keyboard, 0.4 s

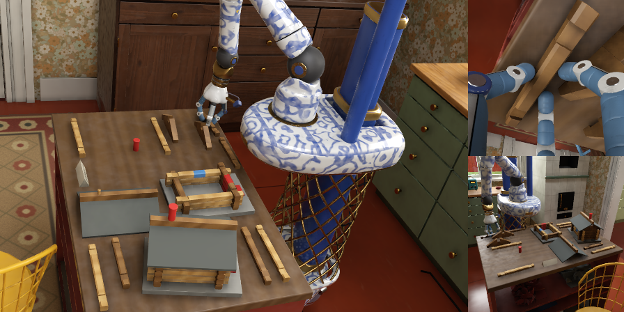R 86 1057 1708, -11 99 -6, -89 -13 -44, 29, tips 0 -22 146, 20 12 147, -20 12 147. Base. Camera 1077, 10 57 82, 99 -17 0

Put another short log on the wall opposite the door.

> f1 x20 thumb 0 4 -1 index -6 -3 -3 middle 5 -4 -3
